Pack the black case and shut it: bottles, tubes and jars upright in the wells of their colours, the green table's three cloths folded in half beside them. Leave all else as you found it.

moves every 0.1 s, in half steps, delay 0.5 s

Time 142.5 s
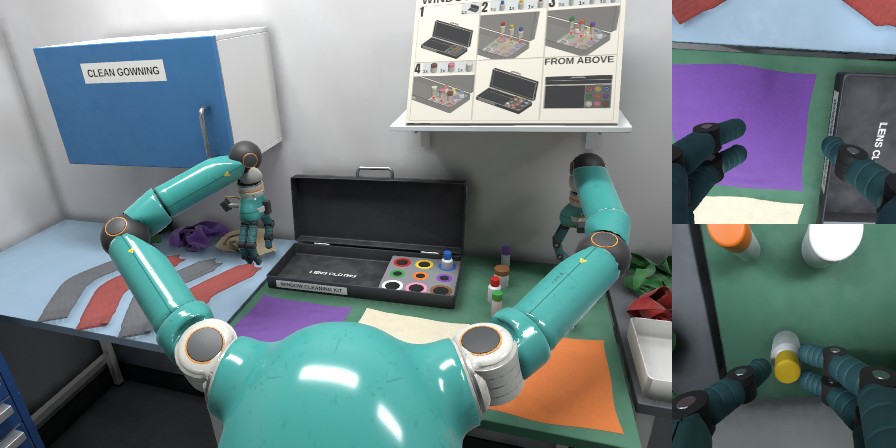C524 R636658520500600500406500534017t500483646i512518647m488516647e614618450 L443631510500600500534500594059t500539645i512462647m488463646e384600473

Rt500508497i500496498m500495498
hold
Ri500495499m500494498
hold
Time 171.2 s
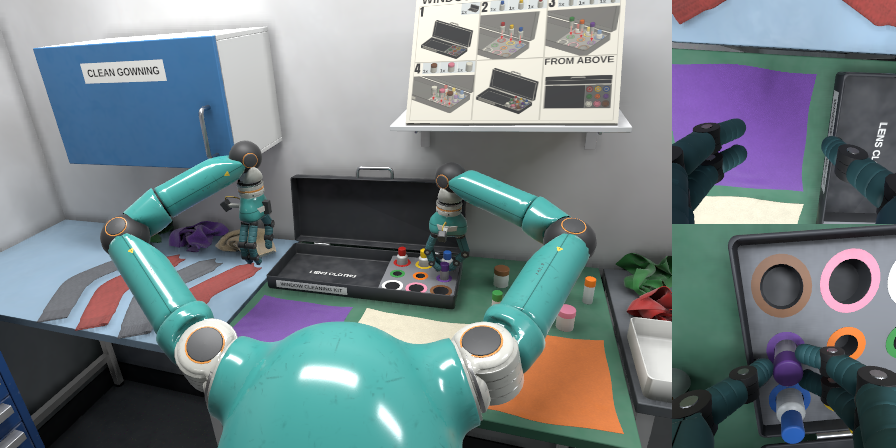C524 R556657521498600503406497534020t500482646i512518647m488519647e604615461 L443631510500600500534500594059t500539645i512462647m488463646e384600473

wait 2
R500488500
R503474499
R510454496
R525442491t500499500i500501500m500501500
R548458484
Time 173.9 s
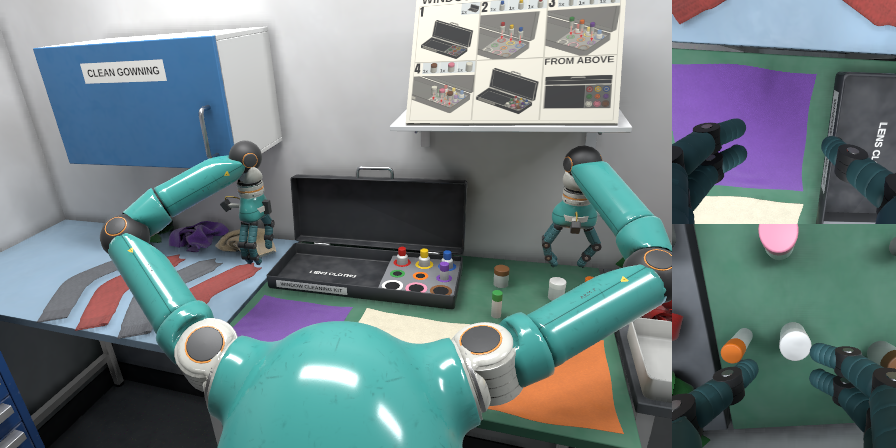C524 R624647498499600501406499533041t500471646i512529647m488528647e625616427 L443631510500600500534500594059t500539645i512462647m488463646e384600473

hold
hold
hold
R500504500t500501500m500499500
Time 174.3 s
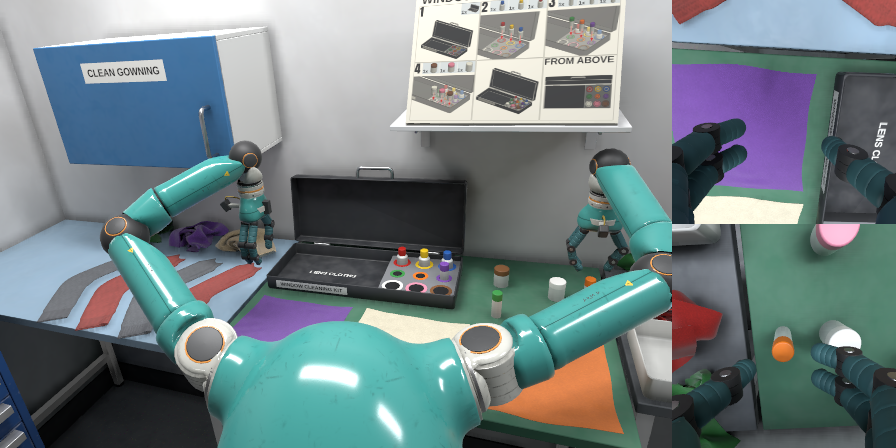C524 R635649494500600500406500533043t500469646i512529647m488530647e625616424 L443631510500600500534500594059t500539645i512462647m488463646e384600473

R500510500i500499500
R502518501t500505499i500496499m500496499
R501524503t500504500i500497500
R500526500t500504499i500497499
R500524500t500502500i500498500m500498500
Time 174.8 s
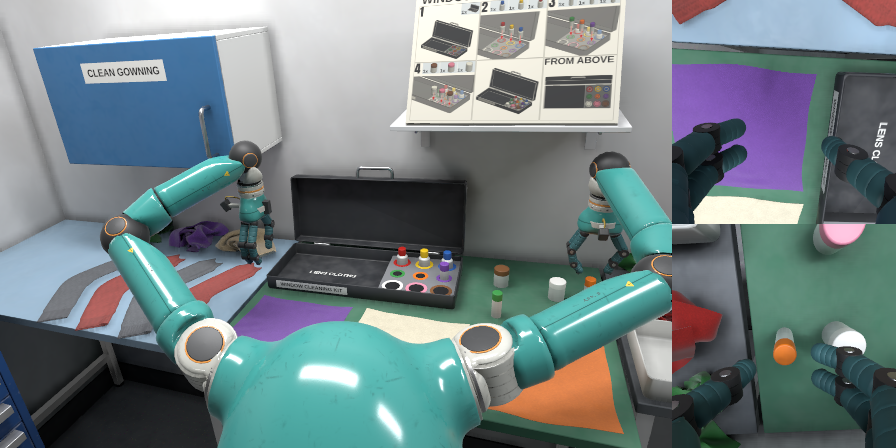C524 R635650494500600500406500533043t500469646i512529647m488530647e626616424 L443631510500600500534500594059t500539645i512462647m488463646e384600473

R500520500t500503499i500498500m500498500
R500516500t500501500
R500510500t500502500i500498500
Rt500499500i500501500m500501500
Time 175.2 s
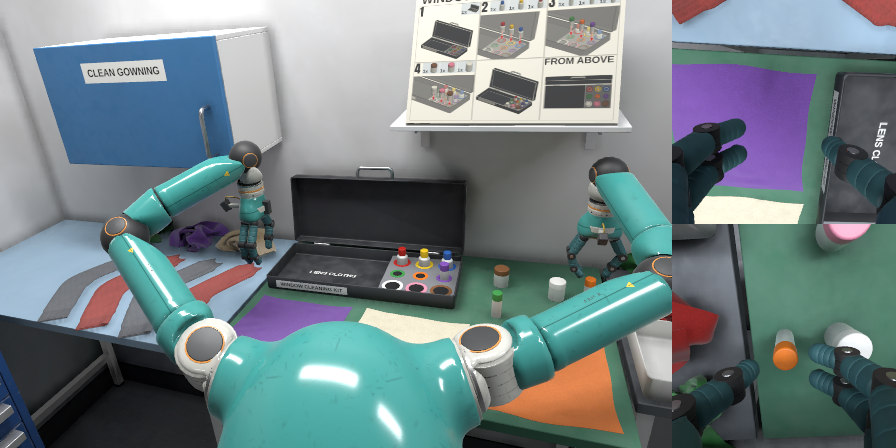C524 R635654494500600500406500533036t500473646i512526647m488526646e626617422 L443631510500600500534500594059t500539645i512462647m488463646e384600473

R500502500t500499500i500499500m500499500
hold
hold
hold
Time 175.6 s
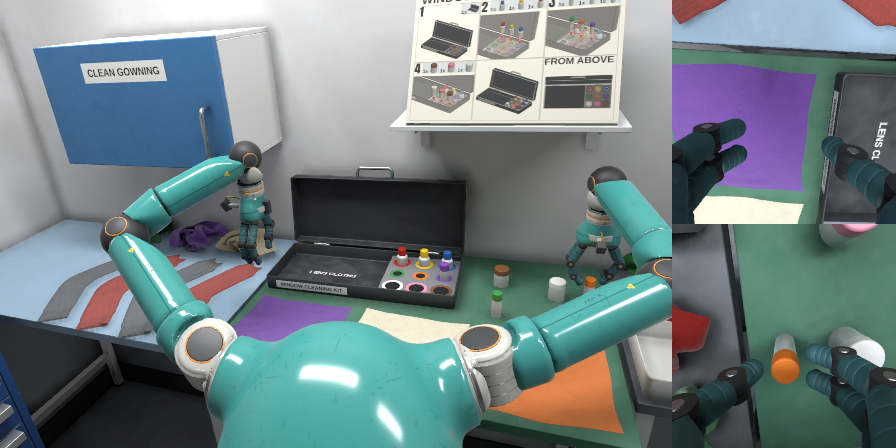C524 R635658494500600500406500533032t500475645i512525646m488525646e626618422 L443631510500600500534500594059t500539645i512462647m488463646e384600473

Rt500504500i500496500m500496500
hold
Rt500504500i500496500m500496500
Rt500504500i500496500m500496500
Rt500504500i500496500m500496500
Rt500504500i500496500m500496500
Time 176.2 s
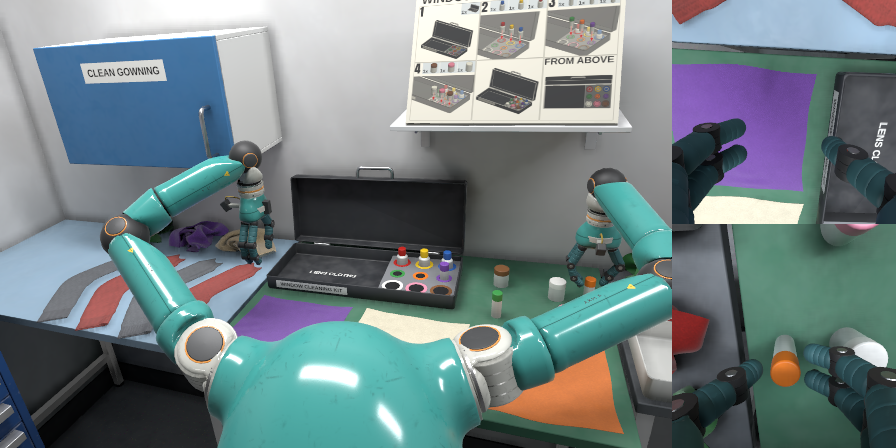C524 R635659494500600500406500533032t500475645i512523646m488524646e626618421 L443631510500600500534500594059t500539645i512462647m488463646e384600473

Rt500504500i500496500m500496500
Rt500504500i500496500m500496500
Rt500499500i500495500m500501500
Rt500502499i500499499m500499499
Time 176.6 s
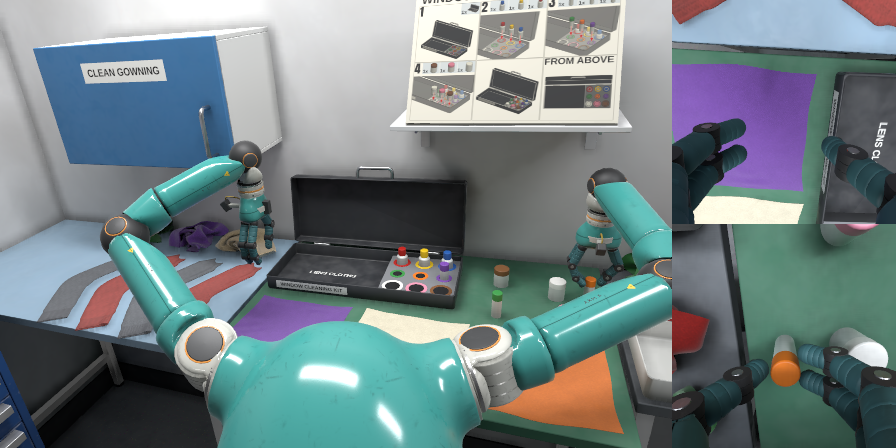C524 R635659494500600500406500533021t500480645i512518646m488519646e626618421 L443631510500600500534500594059t500539645i512462647m488463646e384600473

Rt500506498i500497499m500496499
hold
Ri500497499m500496499
Rt500506498i500495498m500495498
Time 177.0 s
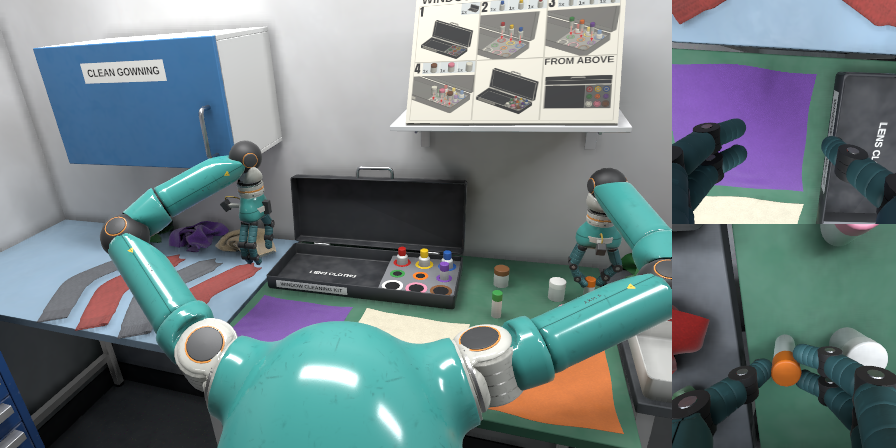C524 R635659494500600500406500533016t500482646i512515647m488516647e626618421 L443631510500600500534500594059t500539645i512462647m488463646e384600473

hold
hold
R500490500
R500478500
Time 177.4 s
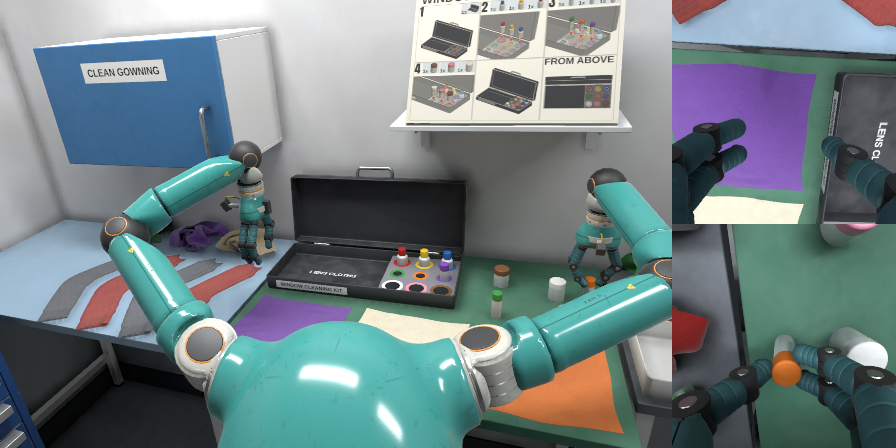C524 R635659494500600500406500533015t500484645i512515647m488516647e626618421 L443631510500600500534500594059t500539645i512462647m488463646e384600473

R500458500t500507498
R496442500m500495499
R478446501i500495498
R456462505m500494498
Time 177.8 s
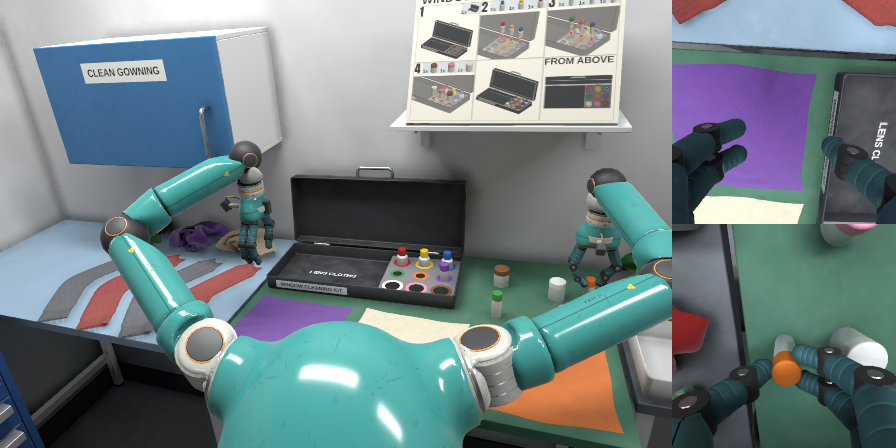C524 R635659494500600500406500533014t500484645i512514646m488515646e626618421 L443631510500600500534500594059t500539645i512462647m488463646e384600473

R442480508t500507497i500494498
R436492508
R433498509
R433500509
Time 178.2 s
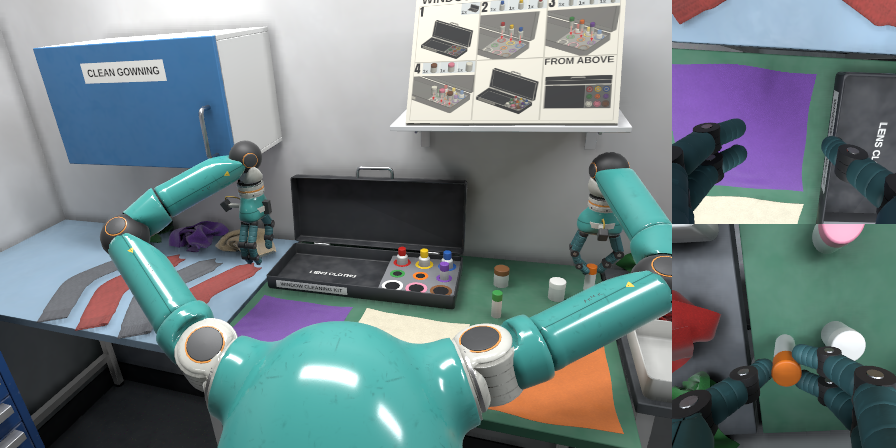C524 R634649494500600500406500533014t500484645i512515646m488516646e626617424 L443631510499600500534500594059t500539645i512462647m488463646e384600473

R431500508t500508497
R431498508499500502500
R433498509m500493498e491492520
R433498509
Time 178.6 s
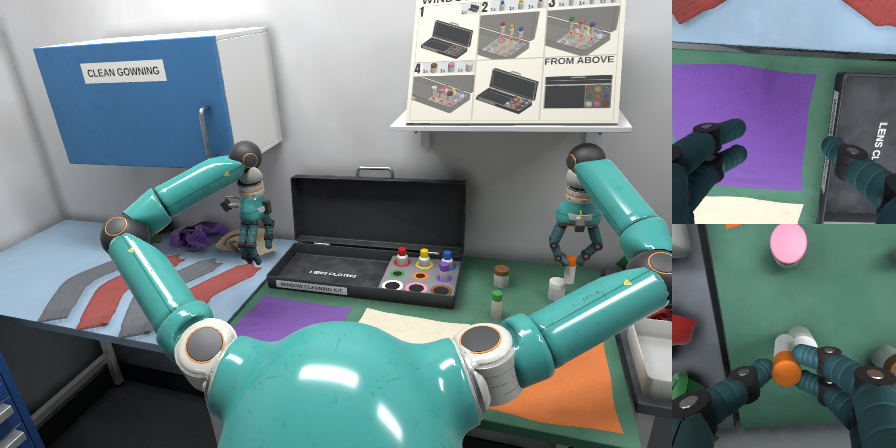C524 R621645496500600500406500533014t500484645i512514646m488515646e625616426 L443631510499600500534500594059t500539645i512462647m488463646e384600473

R433498509
R433500509
R434500511
R434498513
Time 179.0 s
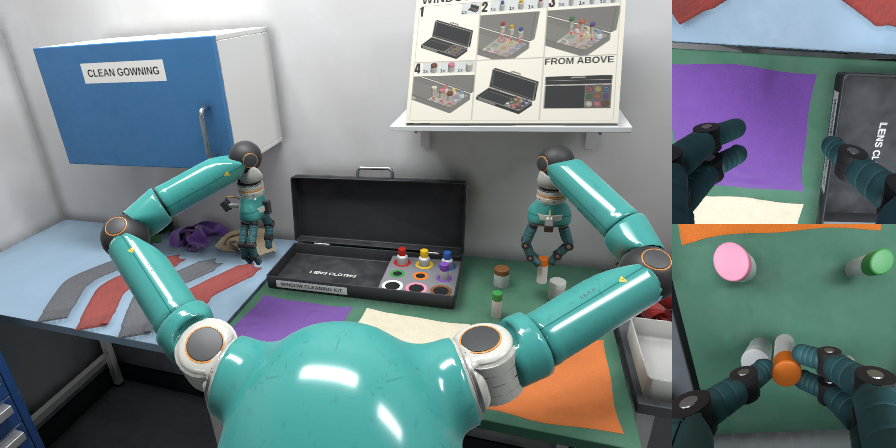C524 R606644498500600500406500533014t500484645i512514646m488515646e624616430 L443631510499600500534500594059t500539645i512462647m488463646e384600473

R435498516
R436500518e477492538
R435500520
R435500520
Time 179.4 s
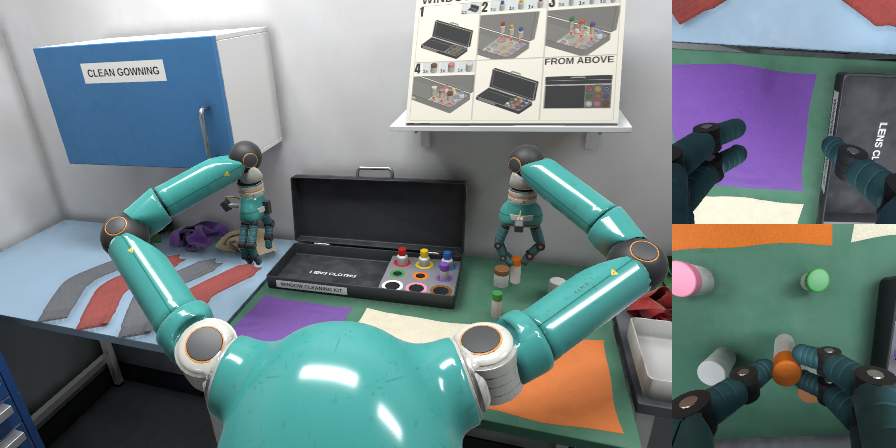C524 R591644499500600500406500533014t500484645i512514646m488515646e621615436 L443631510499600500534500594059t500539645i512462647m488463646e384600473

R435500520e470492540
R435500520e468482534
R435500520e465482535
R435500520e462486538
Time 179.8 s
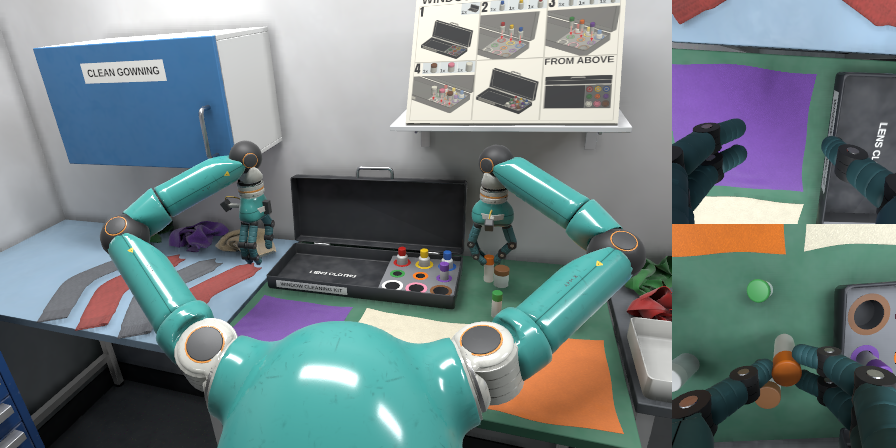C524 R577644503500600500406500533014t500484645i512514646m488515646e617614444 L443632510499600500534500594059t500539645i512462647m488463646e384600473

R437500521
R439500522
R445500533
R453500545501500503500
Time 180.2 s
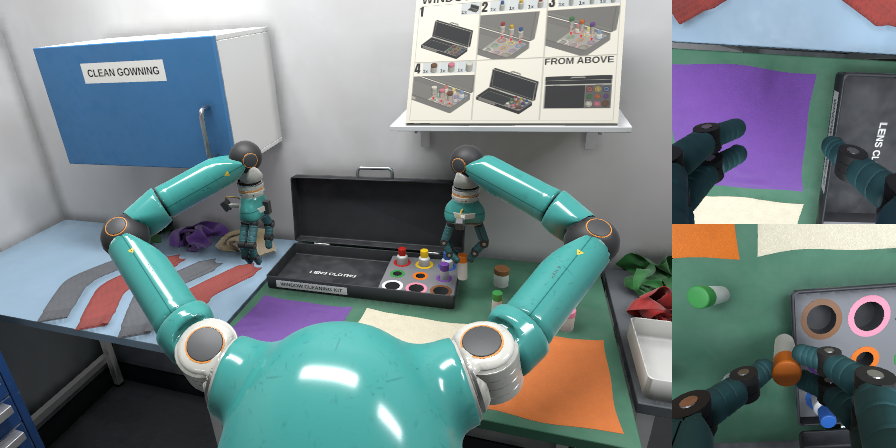C524 R560644508500600500406500533014t500484645i512514646m488515646e608610455 L443631510500600500534500594059t500539645i512462647m488463646e384600473

R468502556e453484530
R481506559e455482524
R490516544
R494528524
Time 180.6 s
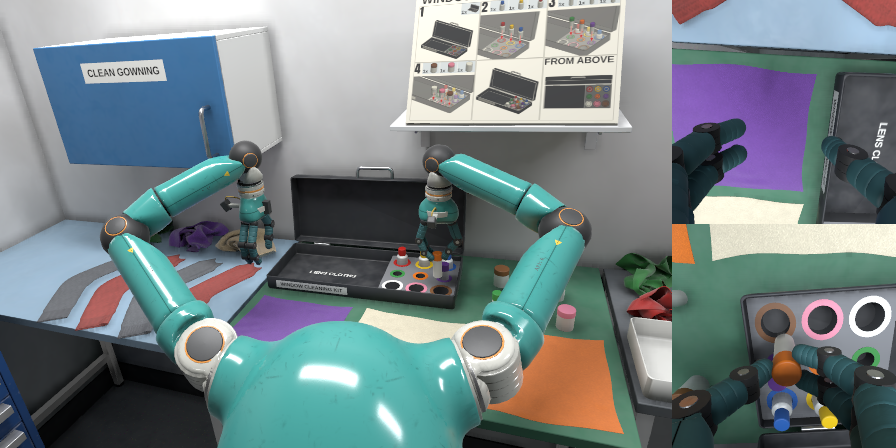C524 R548644512500600500406500533014t500484645i512514646m488515646e601609462 L443631510499600500534500594059t500539645i512462647m488463646e384600473

R501524509
R499516502
hold
hold
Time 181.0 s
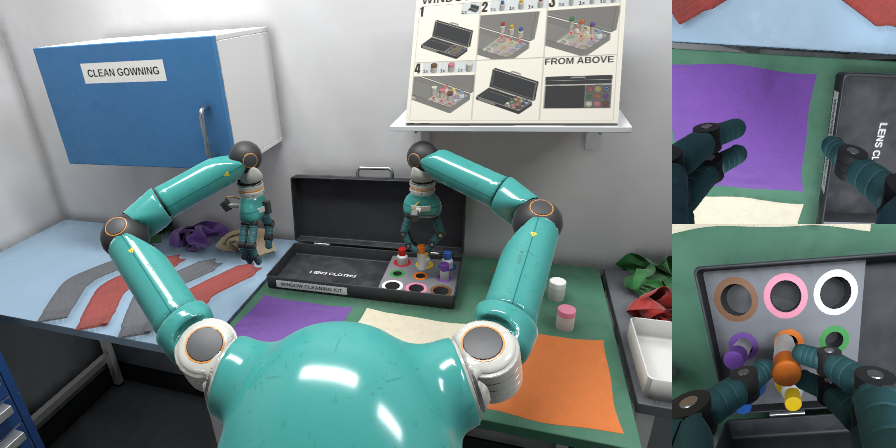C524 R541646525499600500406500533014t500484645i512514646m488515646e589608470 L443632510500600500534500594059t500539645i512462647m488463646e384600473

hold
hold
hold
R503500499
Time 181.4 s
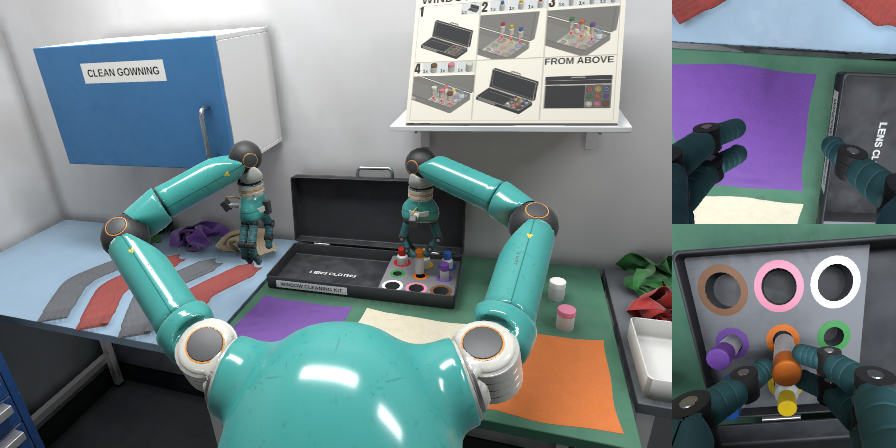C524 R541650526499600500406499533014t500484645i512514646m488515646e589609471 L443631510500600500534500594059t500539645i512462647m488463646e384600473

hold
R501500498498500499500
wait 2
R503502499504500502500
R503504497507500503500
R503506499
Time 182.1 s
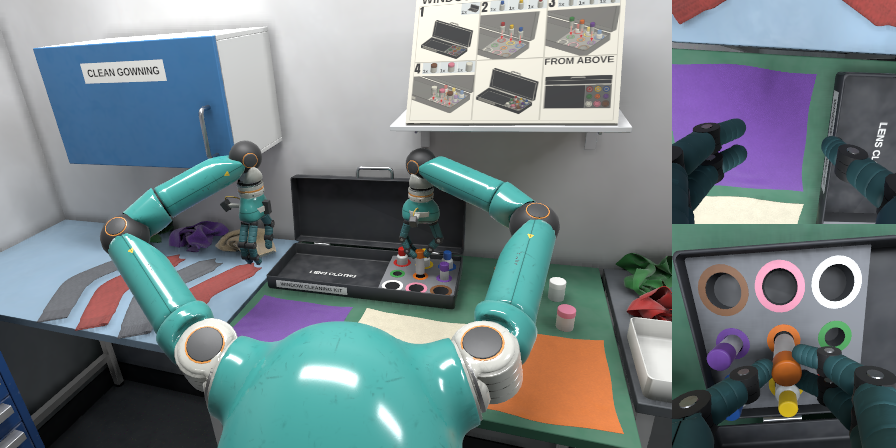C524 R541650526499600500406499533014t500484645i512514646m488515646e590610470 L443631510500600500534500594059t500539645i512462647m488463646e384600473

R500508500
R500512500
R500514500
R500514500
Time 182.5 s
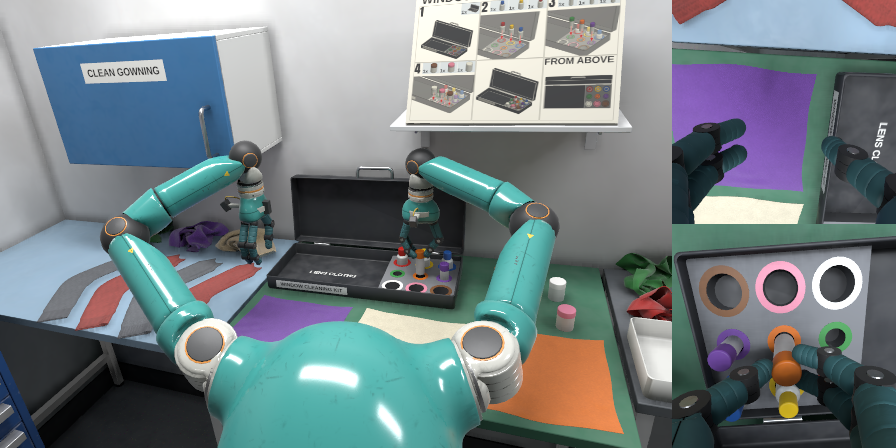C524 R541650526499600501406499533014t500484645i512514646m488515646e591610470 L443631510500600500534500594059t500539645i512462647m488463646e384600473

R500516500
R500518500
R500516500
R500512500
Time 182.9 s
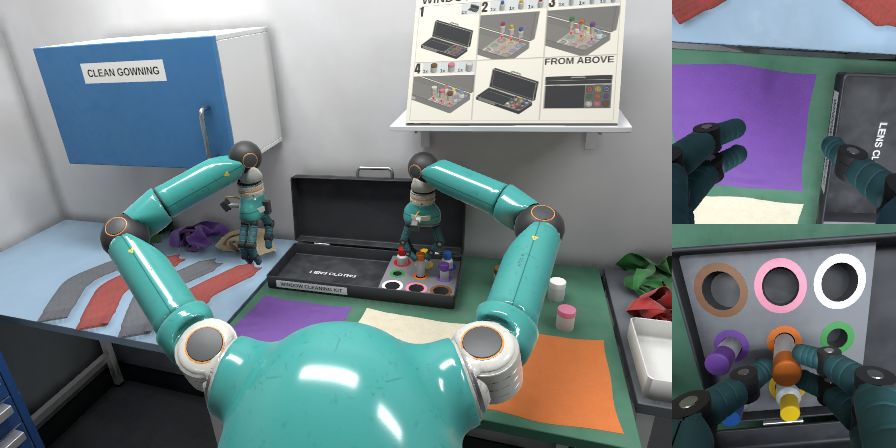C524 R542652525498600503406498533014t500484645i512514646m488515646e592611469 L443631510500600500534500594059t500539645i512462647m488463646e384600473

R500510500
hold
hold
hold
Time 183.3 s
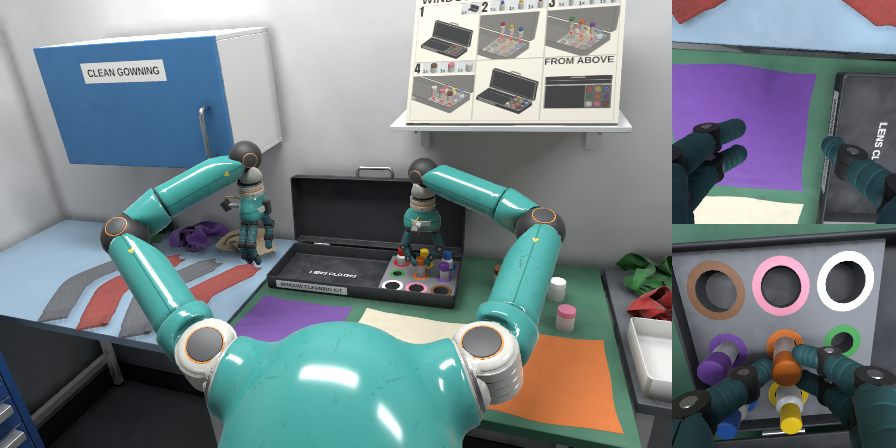C524 R542655525498600503406498533014t500484645i512514646m488515646e593612470 L443631510500600500534500594059t500539645i512462647m488463646e384600473

Rt500504499i500497499m500496499
Rt500501500i500499500m500499500
Rt500498500i500502500m500502500
Rt500497500i500503500m500503500
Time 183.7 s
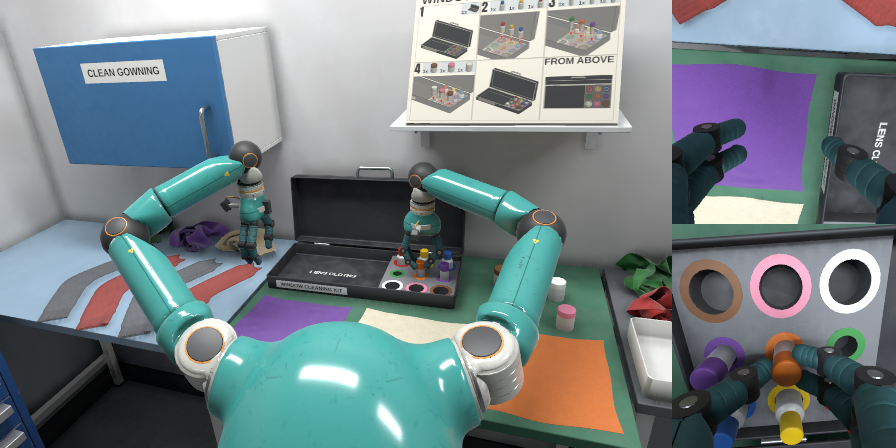C524 R542657525498600503406498533015t500483645i512515646m488516647e593613470 L443631510500600500534500594059t500539645i512462647m488463646e384600473

Rt500496500i500504500m500504500
Rt500494500i500506500m500506500
Rt500496500
Rt500497500i500504500
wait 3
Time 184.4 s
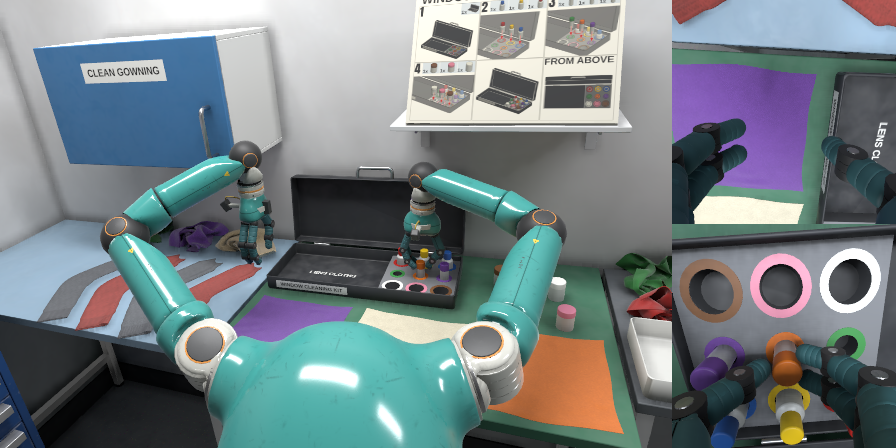C524 R542657525498600503406498533021t500480645i512518647m488519647e593613470 L443631510500600500534500594059t500539645i512462647m488463646e384600473

hold
R500488500
R503474499
R508454492e500474489
R517442481t500498500i500502500m500501500
R533458462
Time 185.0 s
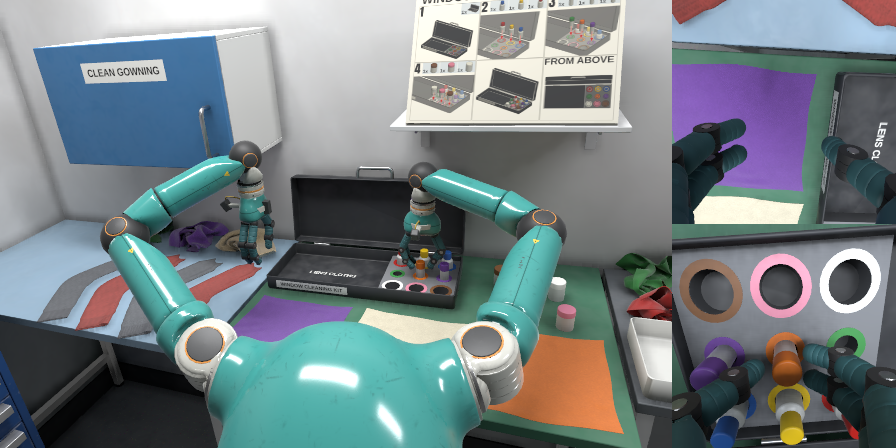C524 R542657525498600503406498533030t500476646i512523647m488523647e593613470 L443631510500600500534500594059t500539645i512462647m488463646e384600473

R549484447498500499500t500498500i500502500m500502500
R557498442m500502500
R558502440498500499500t500498500i500502500m500503500
R556502439
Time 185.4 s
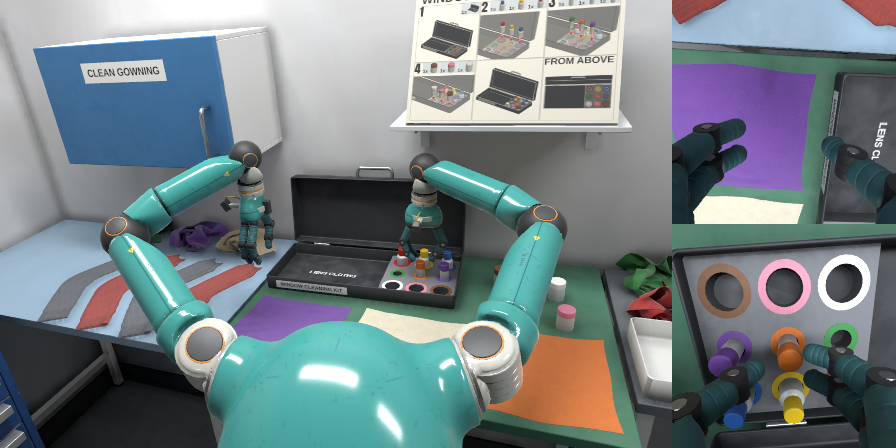C524 R544648524498600503406497533030t500476646i512523647m488523647e594609468 L443631510500600500534500594059t500539645i512462647m488463646e384600473

R554502438498500499500t500498500i500502500m500502500
R555502441496500498500i500502500e544500438
R555502441t500498500i500502500m500502500
R555502441t500498500i500502500
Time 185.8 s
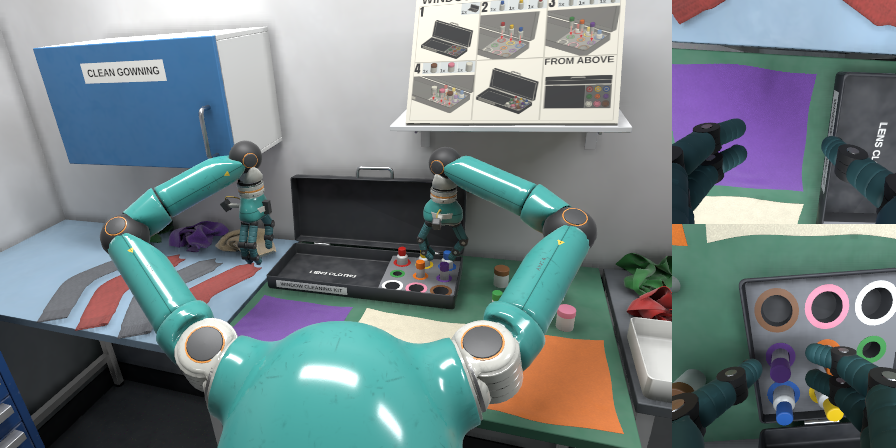C524 R554646513499600502406498533034t500474646i512525647m488525647e603609460 L443632510500600500534500594059t500539645i512462647m488463646e384600473

R555502441498500499500t500498500i500502500m500502500
R547506450
R533510464498500499500
R517512481
